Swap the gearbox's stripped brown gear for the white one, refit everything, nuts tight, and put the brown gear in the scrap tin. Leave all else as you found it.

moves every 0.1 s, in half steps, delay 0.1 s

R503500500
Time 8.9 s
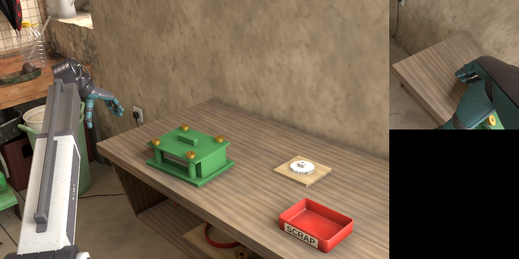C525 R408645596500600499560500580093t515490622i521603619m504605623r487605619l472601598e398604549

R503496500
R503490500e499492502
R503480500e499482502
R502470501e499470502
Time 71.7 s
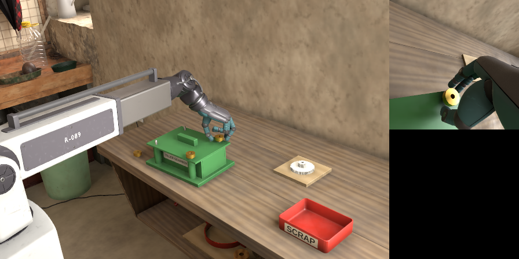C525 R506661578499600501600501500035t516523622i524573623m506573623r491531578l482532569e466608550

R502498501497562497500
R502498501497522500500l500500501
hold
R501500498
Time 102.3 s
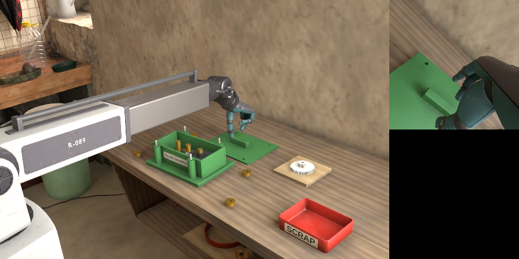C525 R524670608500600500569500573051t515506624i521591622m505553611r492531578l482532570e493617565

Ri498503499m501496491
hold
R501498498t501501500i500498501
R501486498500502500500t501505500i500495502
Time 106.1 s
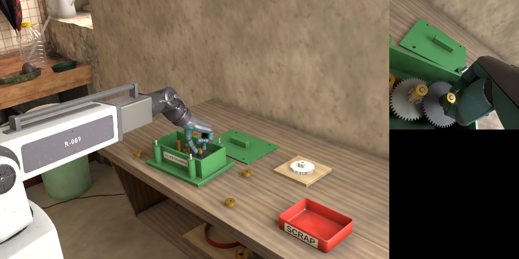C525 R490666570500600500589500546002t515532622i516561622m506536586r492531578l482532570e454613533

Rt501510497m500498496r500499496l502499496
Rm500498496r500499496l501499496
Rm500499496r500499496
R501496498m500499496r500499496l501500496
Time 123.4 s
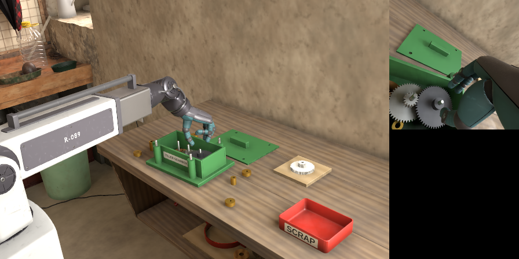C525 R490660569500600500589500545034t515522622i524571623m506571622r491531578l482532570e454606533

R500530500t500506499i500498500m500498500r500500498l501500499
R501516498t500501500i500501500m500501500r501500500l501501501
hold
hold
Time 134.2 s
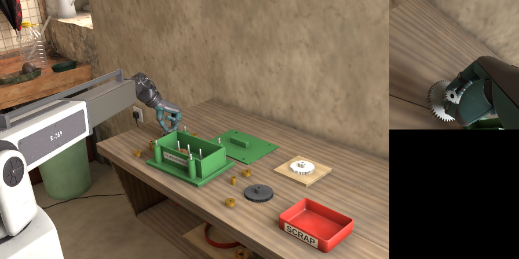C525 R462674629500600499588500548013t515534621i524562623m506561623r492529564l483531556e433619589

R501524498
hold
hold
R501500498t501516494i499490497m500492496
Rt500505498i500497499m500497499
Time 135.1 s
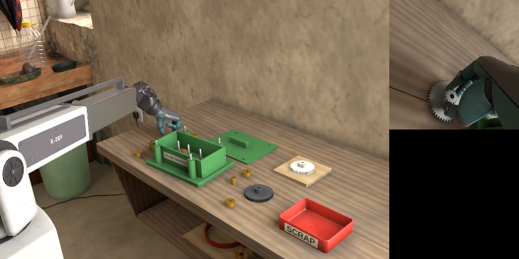C525 R461681629500600500587500549016t515531622i524564623m506562623r492529565l483531557e433626588

R503480500t500497500i499503500m500503500r500500499
R503458497t500493500i500507500m500508500r500500503l500500504
R506430484t500491500i500508500m500509500r499501507
R510414467500502500500t500494500r499501505l500500509
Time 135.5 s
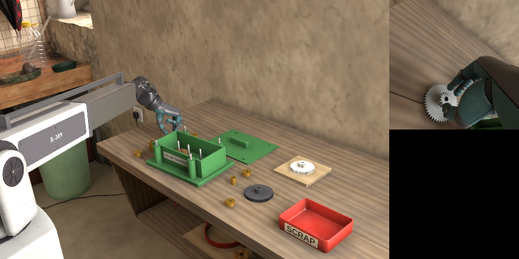C525 R462674629500600500587500549026t515527622i523568623m506567623r492529566l483531558e433622588

R515420439i500502500m501503500r500500503
R521434413500502500500r500501503l500501508
R524450397500504500500r500501503
R525462393r500501503l500501505
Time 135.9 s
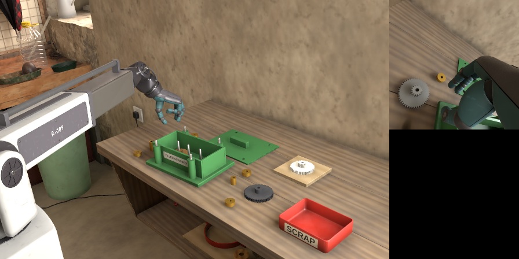C525 R465658613500600501588500548034t515523622i523572623m506572623r492530573l482531566e435607576

R525476396r500501503l500501502
R526492401499502502500r499501503l500501502
R519528425499504502500l500501502
R513560453
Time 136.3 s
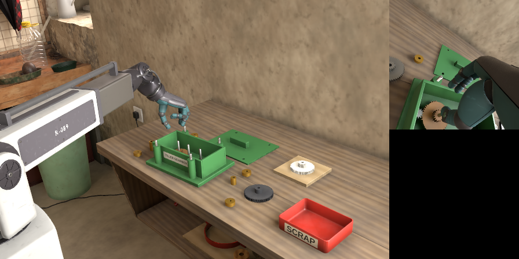C525 R470654591500600501589500546034t515523622i523572623m507572623r491531578l482532569e438602554

R508568478
R505560494
R503548500
R502534501
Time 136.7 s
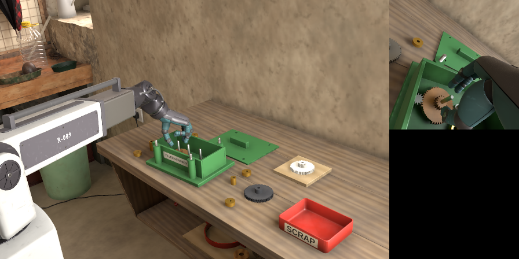C525 R471668587500600500589500545034t515523622i523572623m507572623r491532579l482532570e439613548

R502516501
hold
R501500498
hold
R501502498t500501500i500499500m500498500
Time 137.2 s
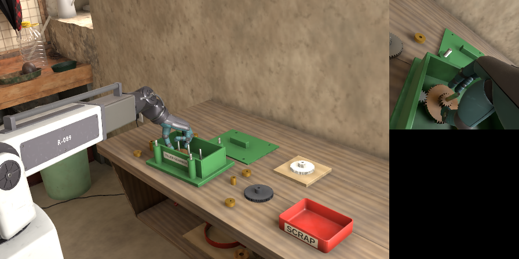C525 R471671587500600500589500545034t515523622i523572623m507572623r491532579l482532570e439617548

R501518498t500505500i500495500m500495500
R503532497t500508500i500492500m500492500
R503524497t500511500i500490499m500490500
Rt500510500m500495500
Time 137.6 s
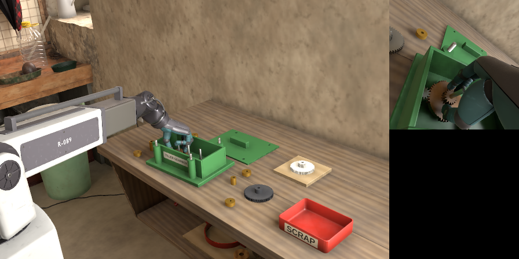C525 R471675587500600500589500545026t515526622i523568623m507567623r491532579l482532570e439620548

Rt500505500i500497500m500495500
Rt500502499i500499500m500498499
Rt501511495i499494498m499494497r501499496l501499498
Rt502519492i498489497m499490495l502499496
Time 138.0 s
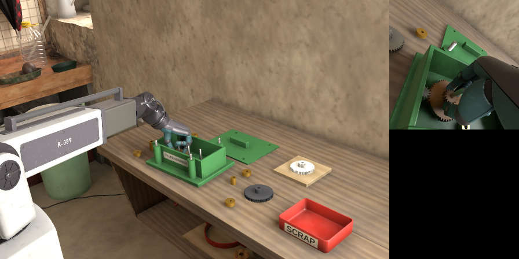C525 R471676587500600500589500545017t515532622i524564623m507562623r491532579l482532570e439621548

Rt503521491i498488496m499489495r500499496
R502502501500498500500t502521492i498488497r500499496l502500496
Rr500499496l501499496
Ri498488497r500499496l501499496
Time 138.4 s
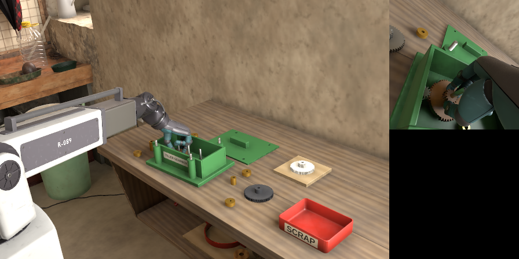C525 R471676587500600500589500546013t515533621i524563622m506560622r492531575l483531566e439621548

Rr500499496l501499496
Rr500499496l501500496
hold
Rr500499496l500500498
R503498500t502520491r500499496l500500498
R503476500
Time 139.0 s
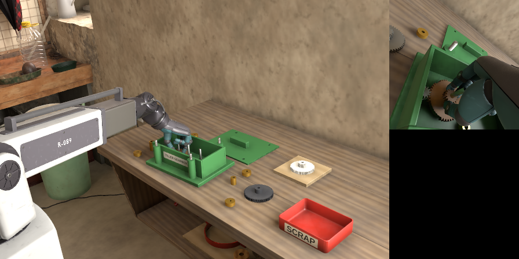C525 R471676587500600500589500546013t515534621i524563623m506560622r492529568l483530559e439621548

R501448498r500500496l500501499
R501422498
R505412497
R518426481
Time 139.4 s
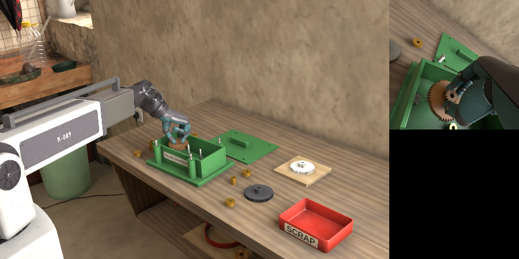C525 R471666587500600500589500546013t515534621i524563623m506560622r492528565l483531557e439612548

R536454460
R556480437
R570496420
R576502413
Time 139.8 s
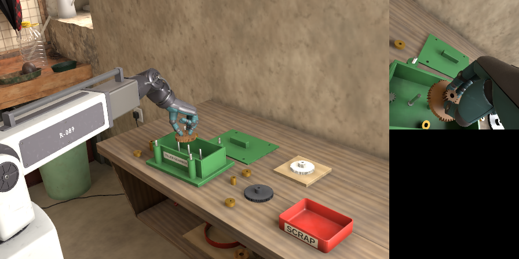C525 R480654576500600500589500546013t515534621i524563623m506560622r492528565l483531557e444603540

R578506411
R576506413
R575506414
R576508413498502499500t502519492i498487496m500491497r500500498l501500500
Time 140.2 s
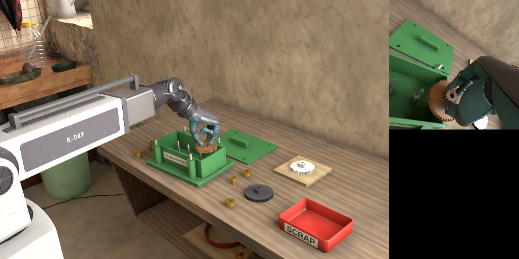C525 R497655557500600500589500546013t515534621i524563623m506560622r492528565l483531557e457603523

R576508413
R578508414
R576508413
R575506414
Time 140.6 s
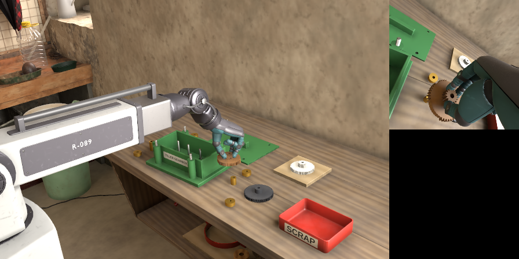C525 R511657540500600500589500546013t515534621i524563623m506561622r492528564l483531556e471605507

R575506414
R575506414
R576506413
R576506413
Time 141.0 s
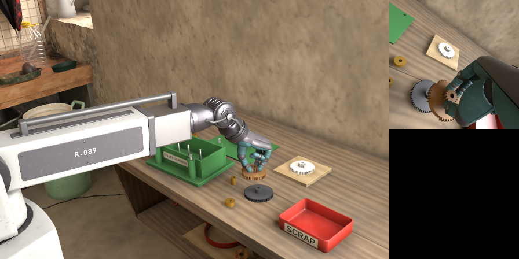C525 R530659518500600500589500546013t515534621i524563623m506561623r492528564l483531556e484606492

R574506416
R574506416
R575508414
R574510416
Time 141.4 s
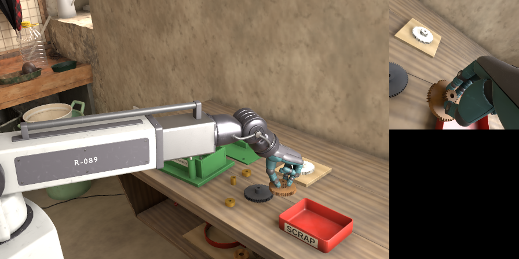C525 R546660499500600500589500546013t515534621i524563623m506561623r492528564l483531556e499607476

R570514420
R556526437498502499500
R538534459
R520528480
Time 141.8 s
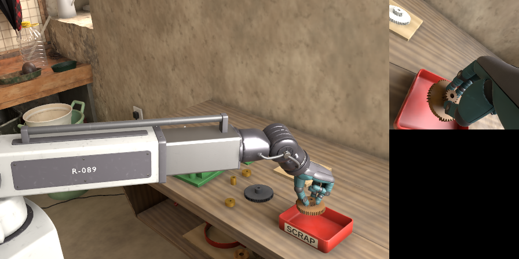C525 R560665484500600500589500545013t515534621i524563623m506561623r492528564l483531556e512610462

R507516495
hold
hold
hold
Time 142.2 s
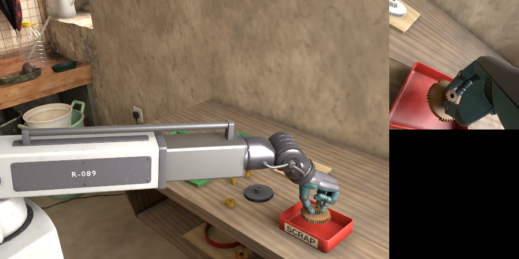C525 R562668482500600500589500545013t515534621i524563623m506561623r492528564l483531556e515614460

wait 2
R499500504
hold
R497500503
Ri497486496
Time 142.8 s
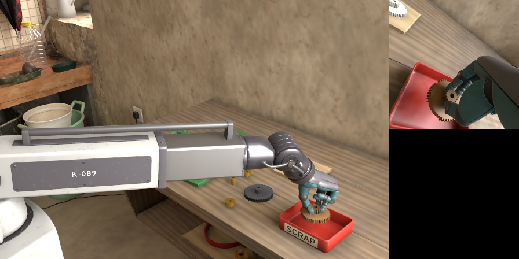C525 R561668482500600500589500545013t515534621i524563623m506561623r492528564l483531556e514614461

hold
R500504503
R504528508
R504550514
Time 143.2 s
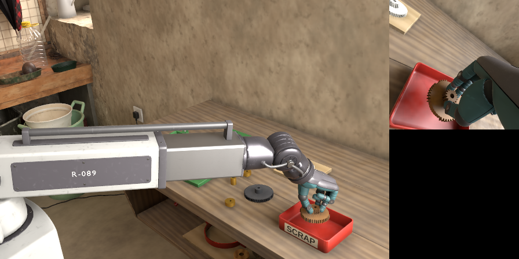C525 R561668482500600500589500545013t515534621i523563623m506561623r492528564l483531556e514614461

R502554513
R500546506
R502526501
R500508500
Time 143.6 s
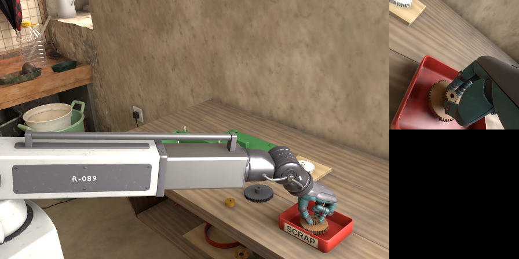C525 R562679484500600500589500545013t515534621i523563623m506561623r492528564l483531556e515623463

hold
hold
Rt501515495i499489497m500493497
Rt500505498i499496499m500498499r500500499
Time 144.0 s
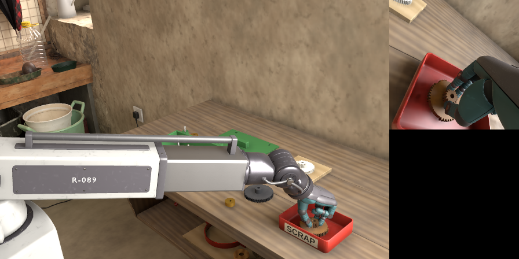C525 R561680484500600500589500545013t515533621i523563623m506560622r492528564l483531556e515624462

Rt500499500i500501500m500501500r500500499
Rr499500500
Ri500501500m500501500r499500500
R502498501500498500500t500499500i500501500m500501500r500500499
R500482503t500497500i500503500m500503500r501500500
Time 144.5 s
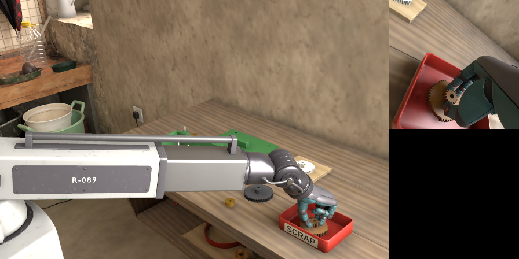C525 R562680484500600500589500545017t515531621i524564623m506562623r492528564l483531556e515624462

R499466502t500493500i499507500m500509500r500500503l500499504
R500454500t500492500i500508500m500509500r500499505l500500505
R502452501i500505500r499502508l499501510
R502470501i501501500r499501506l500501506
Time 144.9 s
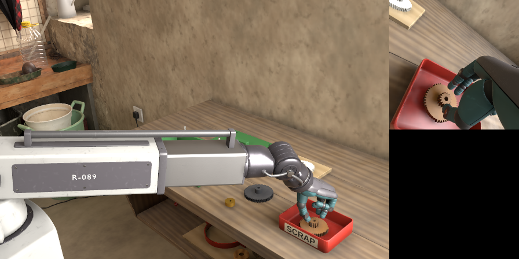C525 R561673484500600500589500546029t514526621i523571623m506569623r492528567l483530559e515619462

R500490503
Rt501500501r500501503l500501502
Rr500501503l500501502
R500502500l500501502
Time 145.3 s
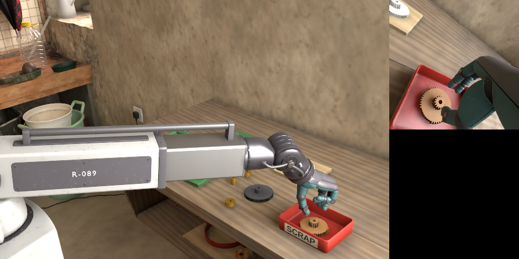C525 R562669484500600500589500546034t514523621i524572623m506572623r492529574l482531565e515615462

Rt500497501i499505501m500497499l500501505
Rt500487502i497516500m499488495l500500504
Rt500476501i496525497m499474481r500500501l500500502
Rt500472499i495526495m500470470r500501501l500500502
